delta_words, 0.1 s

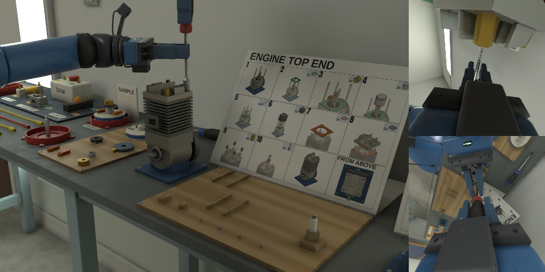R -42 67 1015, 0 100 0, 3 0 100, 33. L -46 139 1014, 100 0 -7, 7 0 100, 16. Base. Camera 415, 0 31 95, 100 0 0

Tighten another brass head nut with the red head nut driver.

R up 1 near 1 cw 29 close 32 L right 0 B500500500
